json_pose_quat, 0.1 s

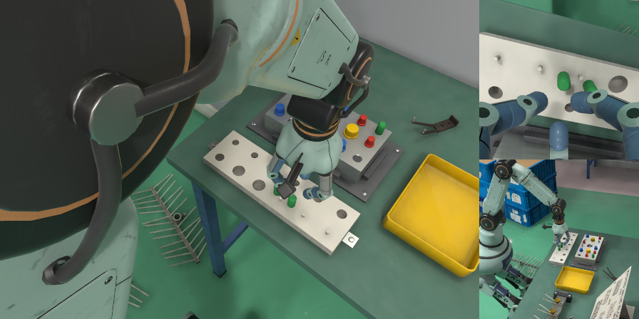R 392 25 74, 0 0 -100, 28 96 0, 25, tips 0 -20 147, 18 10 146, -18 10 147. Base. Camera 95 -108 591, 42 39 -82, 65 -76 -2
{"arm": {"position": [0.392, 0.025, 0.074], "rotation": [0.001, 0.141, 0.990, 0.002], "gripper": 0.025, "thumb": [0.000, -0.020, 0.147], "index": [0.018, 0.010, 0.146], "middle": [-0.018, 0.010, 0.147]}, "base": [0.000, 0.000, 0.000]}

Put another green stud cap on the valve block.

{"arm": {"position": [0.379, 0.027, 0.068], "rotation": [-0.003, 0.126, 0.992, 0.003]}}
